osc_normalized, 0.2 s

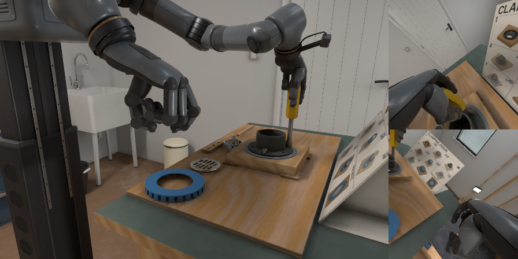R 482 -203 204, 1 0 -100, 99 16 1, 9, tips 17 29 107, 25 64 109, 6 44 75, -13 40 67. L 629 261 194, 2 0 -100, -8 -100 0, 33, tips 17 -22 124, 26 -71 125, 6 -72 125, -13 -40 66. Base. Camera 690 -535 319, -41 87 -27, 91 42 0

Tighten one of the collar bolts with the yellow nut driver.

[0.000, 0.000, 0.000, 0.000, 0.000, 0.000, 0.81, 0.000, 0.000, 0.000, 0.000, 0.000, 0.000, 0.000, 0.000, 0.000, 0.000, 0.000, 0.000, 0.000, 0.000, 0.000, 0.000, 0.000, -0.063, 0.53, 0.001, -0.030, 0.000, -0.008, 0.033, 0.000, 0.000, 0.031, 0.000, 0.000, 0.000, 0.000, 0.000, 0.000, 0.000]
